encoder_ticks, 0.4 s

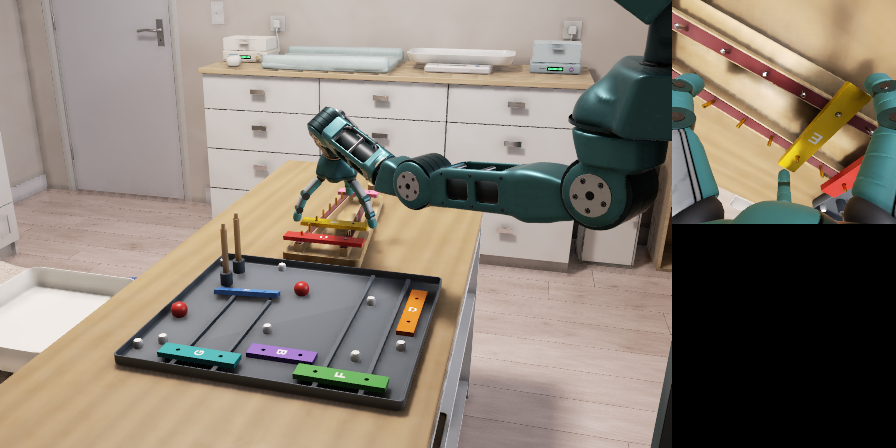R joints 32 73 37 -39 -82 -127, 588 -413 840, 0 -14 -99, -2 99 -14, 148, tips 0 -98 144, 85 49 144, -85 49 143. Torso joints 435. Base. Camera 207 997 1366, 25 -90 -35, -96 -27 0
2407,2878,2469,1601,1120,604,148,0,-98,144,85,49,144,-85,49,143,435,0,0,2048

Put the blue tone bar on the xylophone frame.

2401,2883,2491,1601,1097,592,148,0,-91,149,80,46,148,-79,45,149,435,0,0,2048
